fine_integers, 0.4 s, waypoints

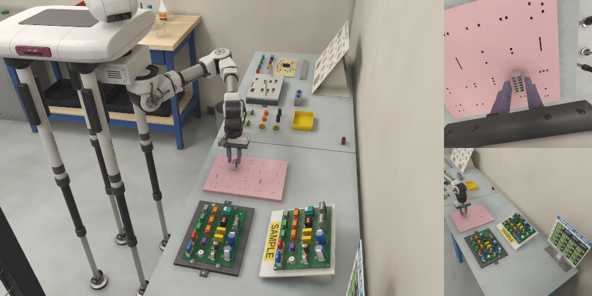R 610 -79 43, 0 0 -100, -100 0 0, 26. Base. Camera 885 -1240 952, -22 78 -58, 97 24 -4
60993,-7875,4341,-22251,22178,-11,2570,0,0,0

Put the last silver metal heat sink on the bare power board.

60986,-7869,2712,-22249,22180,-3,870,1,-2,0
